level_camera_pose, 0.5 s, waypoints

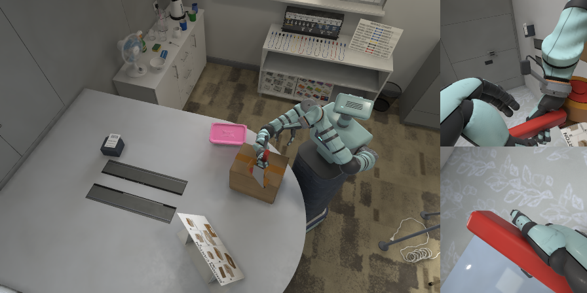R 227 1202 726, 60 -41 -69, -79 -15 -59, 0, tips 54 81 65, 18 34 66, 4 34 61. L 289 1163 837, -38 59 -71, 90 5 -44, 43, tips 13 -12 104, 17 -67 105, 3 -67 105. Base. Camera 2758, -1 82 57, 100 2 0
R557800432560459431421485441000t500500500i500500500m500500500 L572791459462559429590505456043t500500500i500500500m500500500 B500500500

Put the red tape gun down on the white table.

R555800431560460431421485441000t500499502i500500495m501501493 L564784467454533417587500451042
